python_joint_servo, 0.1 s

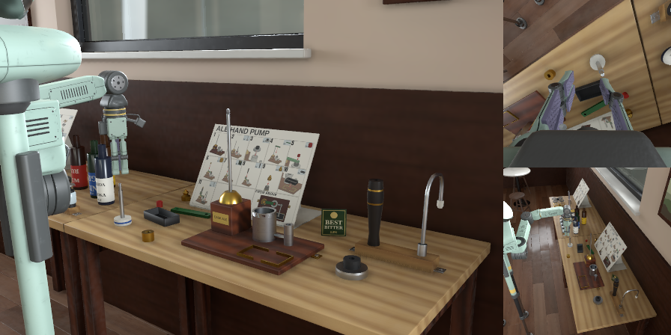R joints -73 107 82 89 73 98 21, 708 237 190, 0 0 -100, 64 77 0, 44. Torso joints 609. Base. Camera -394 -818 522, 85 47 -23, 48 -88 -2
arm.servo_j([-1.269, 1.860, 1.429, 1.549, 1.278, 1.716, 0.375])
arm.gripper.move(0.044)
torso.move(0.609)
base.move(0.000, 0.000, 0.000)

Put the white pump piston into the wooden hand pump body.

arm.servo_j([-1.228, 1.856, 1.450, 1.453, 1.299, 1.721, 0.434])
